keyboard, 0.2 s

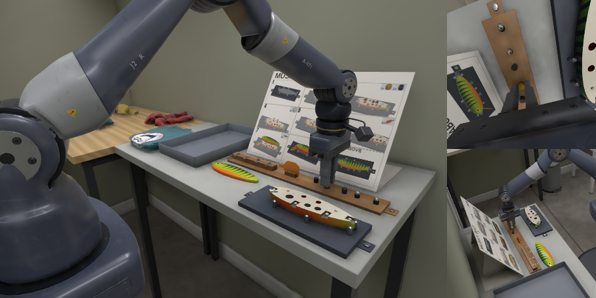R 237 302 589, 0 100 0, -74 0 -67, 15. Base. Camera 332, -2 33 94, 100 6 0

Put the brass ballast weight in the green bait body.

> a2 r12 s1 x3
